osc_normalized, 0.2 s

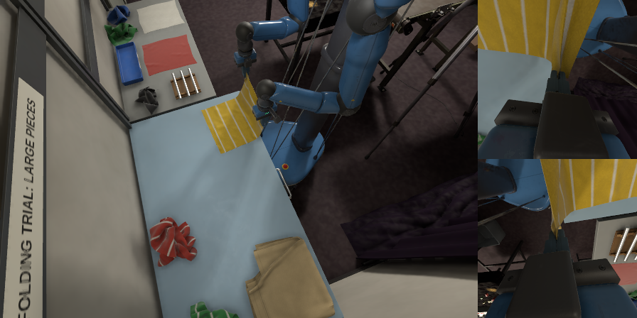R 272 -163 972, 0 0 -100, 100 1 0, 5. L 286 114 931, -3 0 -100, -100 -1 3, 4. Base. Camera 563 636 1826, -11 -39 -91, -94 34 -4

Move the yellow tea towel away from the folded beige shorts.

[0.162, 0.008, 0.037, -0.002, -0.049, 0.012, 1.00, 0.091, 0.007, -0.016, -0.002, -0.014, 0.010, 1.00, 0.000, 0.000, 0.000]
